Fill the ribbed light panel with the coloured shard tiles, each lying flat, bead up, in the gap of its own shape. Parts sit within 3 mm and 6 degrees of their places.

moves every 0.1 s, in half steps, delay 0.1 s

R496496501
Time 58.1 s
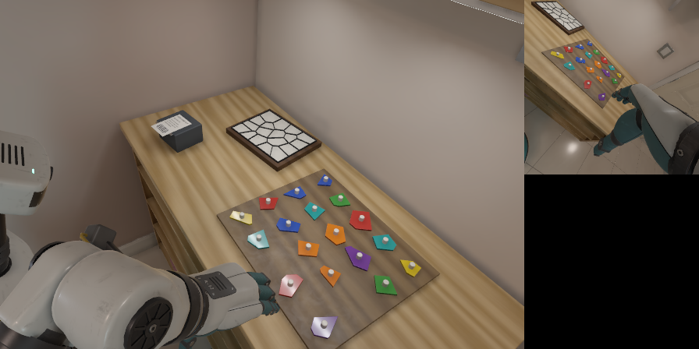C543 R486619304500600500573500569096t515488623i521606624m504606625r487607622l472604602e420604232

Rm500498500
Ri498500500m500481499r500489501l500498501
Ri496500500m500456485r500458494l502476507
Ri495500500m502445462r502437467l506446496
Rm502459456r503450448l507439468
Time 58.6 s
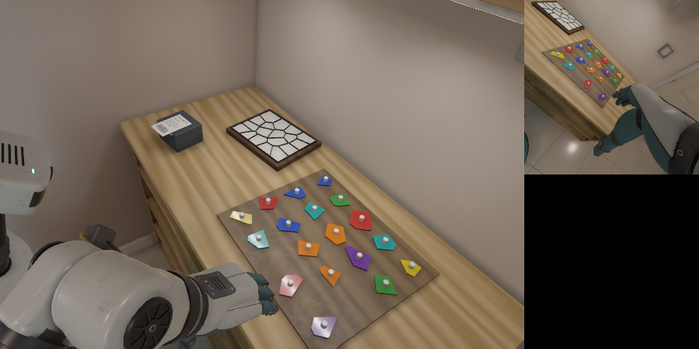C543 R486619304500600500573500569092t515488623i519605624m504583622r487590622l472597606e420604232

Ri498500500m502483469l505462455
Rl501489465
Rm500499494l500500486
Rm500500496r500501495l501500495
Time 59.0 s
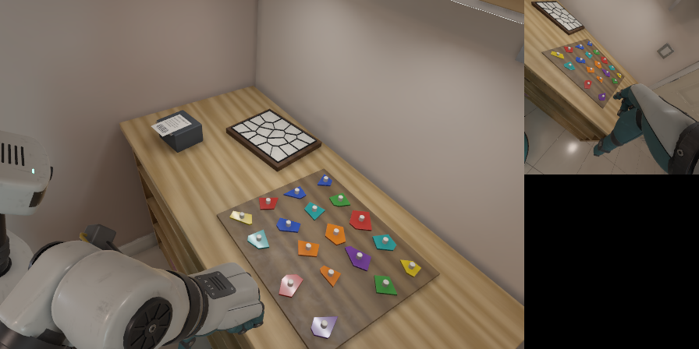C543 R486619304500600500573500569072t515488623i516605624m506544579r490540571l479538566e420604232

R497490500l501501496
R495478497502500499500l500501497e505490491
R492462496r500500499l500501499e504472486
R492446496e500450484
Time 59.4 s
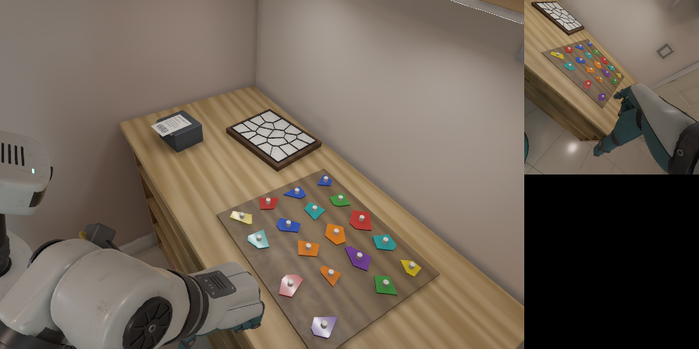C543 R486618304500600500573500569072t515488623i515605624m506544575r490541566l479539560e420603232

R493438498e495434494
R496440501e496434495
R497448502e503442490
R498448504e504444489
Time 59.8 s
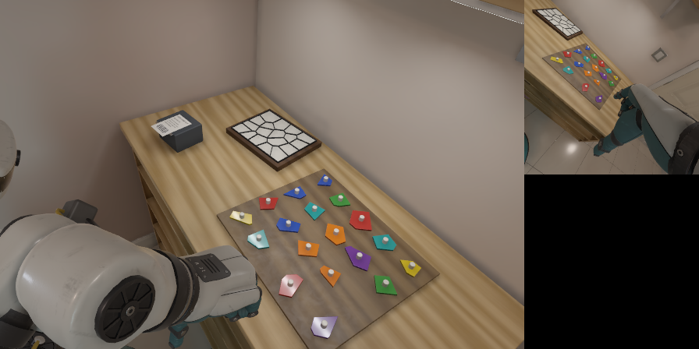C543 R485606303500600501573499569072t515488623i515605624m506544575r490541566l479539560e417587231

R498450501e506446488
R498452501e504446489
R498454504e507450489
R498454504e505448491
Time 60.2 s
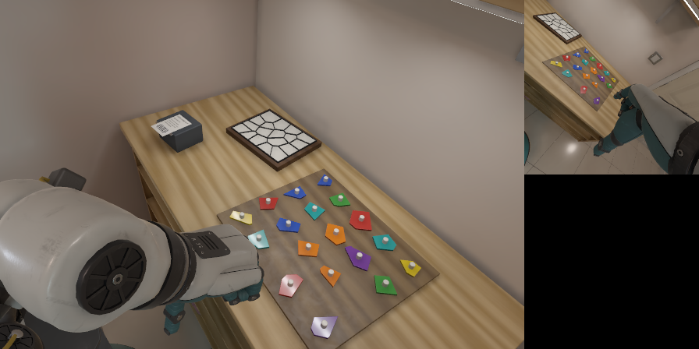C543 R485597303500600501573499569072t515488623i515606624m506544575r490541566l479539560e417575230

R498452504e502446493
R501454504e503448495
R501456504e505448496
R502464506e513458490
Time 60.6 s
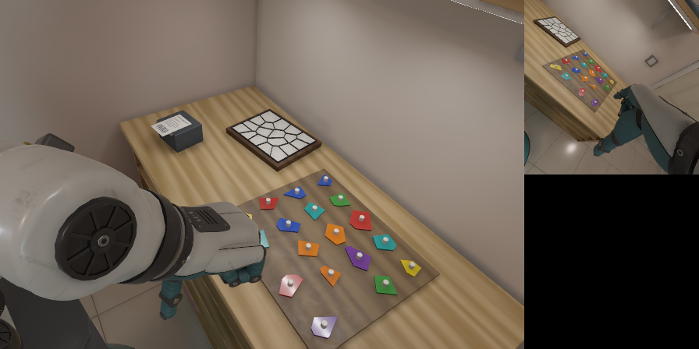C543 R485588303500600501573500569072t515488623i515606624m506544575r490541566l479539560e416563230

R502478506e517472486
Re519492488
R500500503498500501500
hold
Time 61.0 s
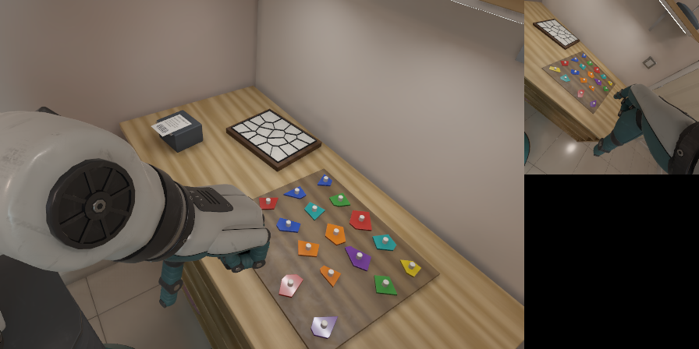C543 R486585304500600500573500569072t515488623i515606624m506544575r490541566l479539560e418560228

hold
hold
hold
B502504499
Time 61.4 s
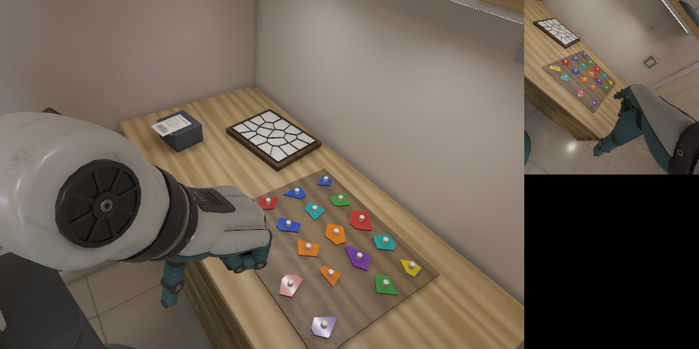C543 R486585304500600500573500569072t515488623i515606624m506544575r490541566l479539560e418559229

B506511497
B512521494
B517530491
R497494515 B522537489
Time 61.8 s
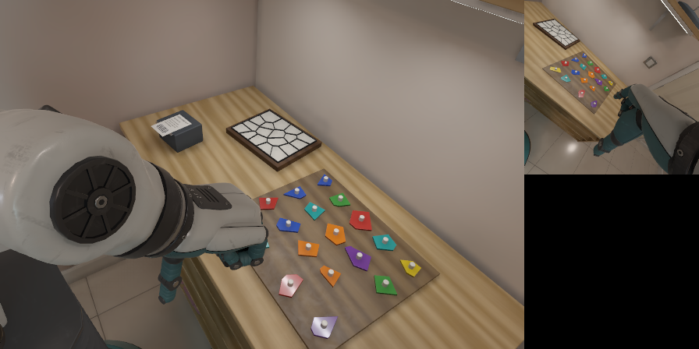C543 R484585308500600500573500568072t515488623i515606624m506544575r490541566l479539560e413558237

B526544487
B529550485
B532554484
B534558483
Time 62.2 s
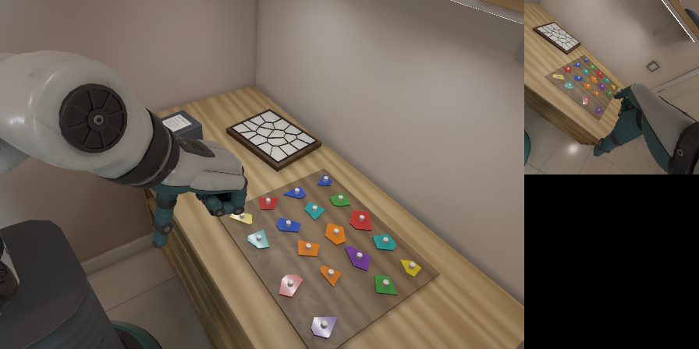C543 R479585323500600500576500565072t515488623i515606624m506544575r490541566l479539560e407558252

B535560482
B535560482
B535559482
B534558483
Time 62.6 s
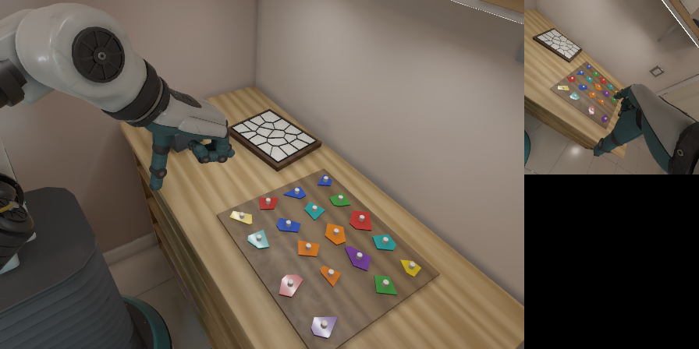C543 R473585349500600500579500561072t515488623i515606624m506544575r490541566l479539560e396559284

B532555484
B529550485
B525542487
B522537489
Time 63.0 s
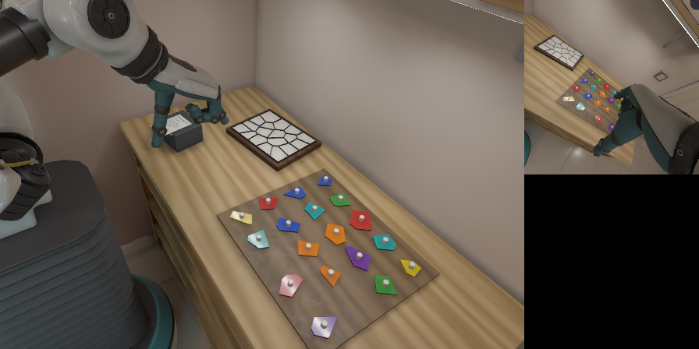C543 R469585368500600500582500558072t515488623i515606624m506544575r490541566l479539560e391559302

B517529492
B512520494
B506511497
hold
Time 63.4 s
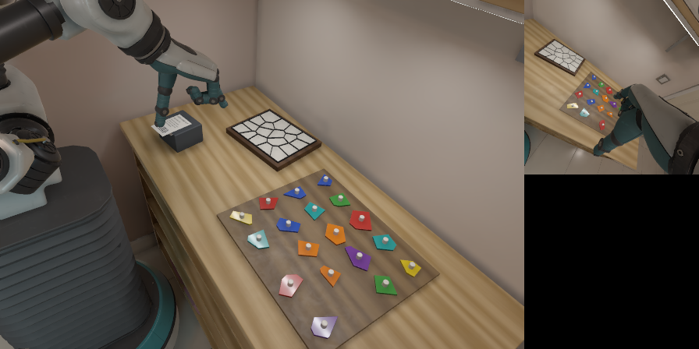C543 R468585379500600500583501555072t515488623i515606624m506544575r490541566l479539560e388560315

hold
hold
hold
hold
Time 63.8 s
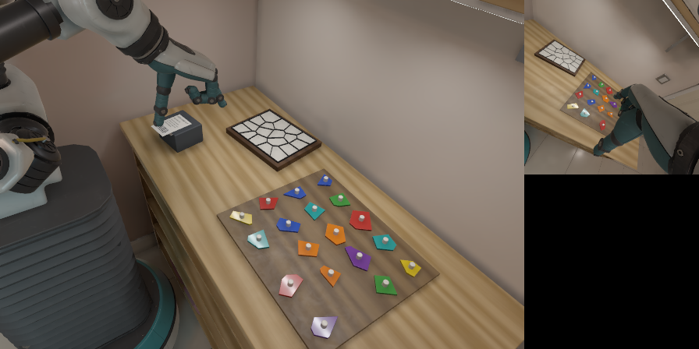C543 R467585378500600500583500555072t515488623i515606624m506544575r490541566l479539560e388560317

hold
hold
hold
hold
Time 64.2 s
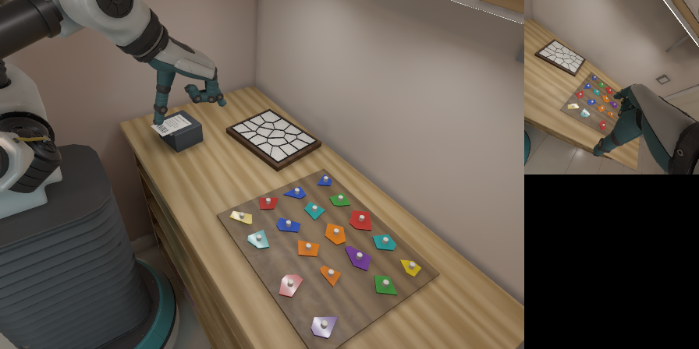C543 R467585379500600500583500555072t515488623i515606624m506544575r490541566l479539560e387559317

R500498503
R504498502
R510498500499498498500
R518500496500496497500
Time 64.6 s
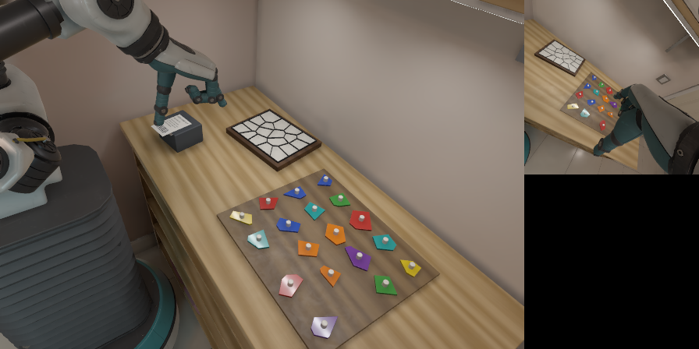C543 R468585379500600500583500555072t515488623i515606624m506544575r490541566l479539560e388559317

R523502494500496497500
R531506491500496497500
R540508489499494496500
R547512489501494494500
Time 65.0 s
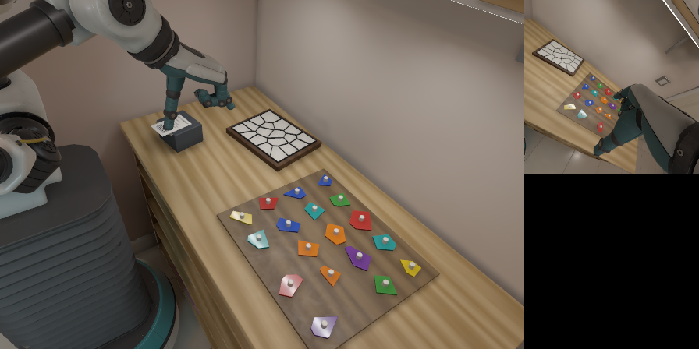C543 R473586377502600500582499558072t515488623i515606624m506544575r490541566l479539560e395564314

R551516488501494494500
R556520487501494494500
R563526486499496493500
R566532486502496493500
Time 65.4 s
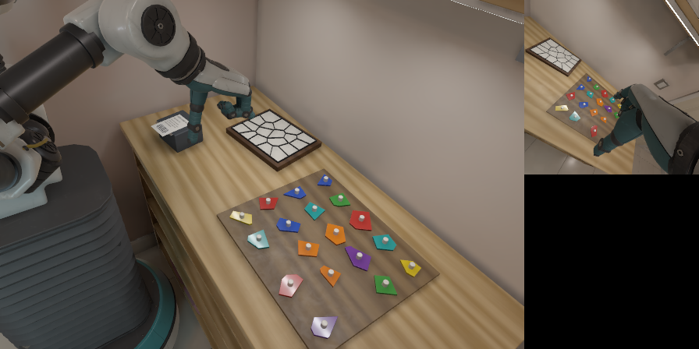C543 R484590374505600501579495561072t515488623i515606624m506544575r490541566l479539560e407574310

R570540486502498493500
R574546487501498494500
R574554490501498494500
R571560493
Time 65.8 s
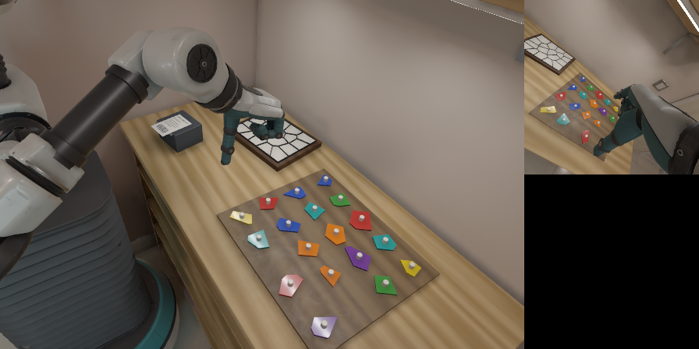C543 R498599371509600502578492562072t515488623i515606624m506544575r490541566l479539560e420589308

R569570494500502497500
R568576495
R564582501502504499500e560602524
R559586504501504502500e552610528
